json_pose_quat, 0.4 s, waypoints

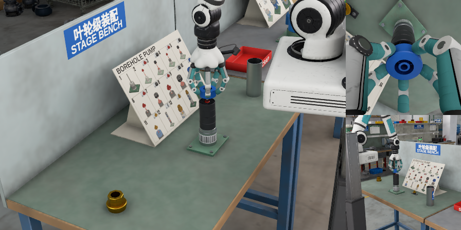R 386 -98 212, 0 0 -100, 35 94 0, 48, tips 0 -32 146, 32 -11 146, 19 27 146, -18 25 146, -29 -10 146. Base. Camera 14 1334 951, 28 -82 -49, -95 -30 -5
{"arm": {"position": [0.386, -0.098, 0.212], "rotation": [0.001, 0.176, 0.984, 0.001], "gripper": 0.048, "thumb": [0.000, -0.032, 0.146], "index": [0.032, -0.011, 0.146], "middle": [0.019, 0.027, 0.146], "ring": [-0.018, 0.025, 0.146], "little": [-0.029, -0.010, 0.146]}, "base": [0.000, 0.000, 0.000]}

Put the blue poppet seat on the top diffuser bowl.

{"arm": {"position": [0.389, -0.098, 0.198], "gripper": 0.033, "thumb": [0.000, -0.023, 0.143], "index": [0.017, -0.005, 0.139], "middle": [0.012, 0.014, 0.140], "ring": [-0.009, 0.014, 0.140], "little": [-0.014, -0.004, 0.140]}, "base": [0.000, -0.001, 0.000]}
